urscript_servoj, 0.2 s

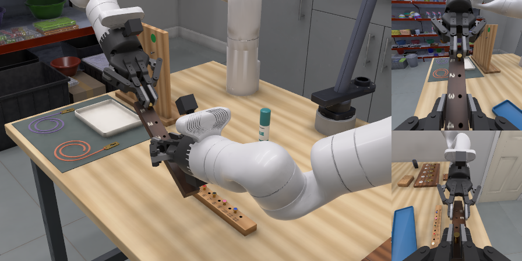R joints -34 74 -85 100 33 34 52, 520 -17 218, 0 85 -52, 100 2 3, 9. L joints -40 75 -61 101 -27 36 121, 526 77 158, 0 -96 -28, -100 0 0, 29. Camera 867 750 592, -45 -75 -48, -86 52 -1
servoj([-0.5941, 1.2840, -1.4911, 1.7489, 0.5834, 0.5887, 0.9037]) # right
rq_move(229) # right
servoj([-0.6911, 1.3084, -1.0577, 1.7582, -0.4702, 0.6249, 2.1109]) # left
rq_move(167) # left

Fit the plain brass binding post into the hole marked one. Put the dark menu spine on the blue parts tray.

servoj([-0.5940, 1.2807, -1.4890, 1.7481, 0.5835, 0.5921, 0.9017]) # right
rq_move(255) # right
servoj([-0.7264, 1.4353, -1.0814, 1.7414, -0.5015, 0.6656, 2.2134]) # left
rq_move(255) # left
